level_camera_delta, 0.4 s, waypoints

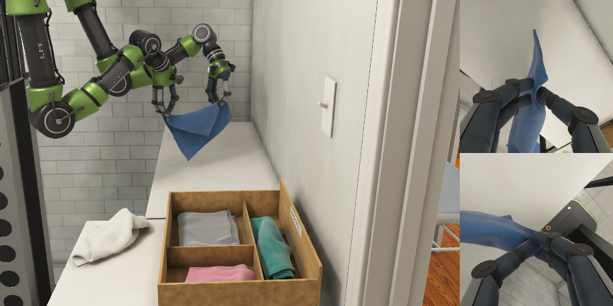R -200 369 1485, 2 100 2, -62 3 -79, 0, tips 0 -8 144, 12 4 146, -12 3 146. L -33 371 1637, 0 100 -1, 73 -1 -68, 0, tips 0 7 146, 12 -11 147, -12 -10 146. Base. Camera 602, 0 32 95, 100 -1 0

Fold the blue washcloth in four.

R497498513501496501501t500528482i500476485m500475485 L498498512500501500499t500467478i500527485m500525487 B500500500
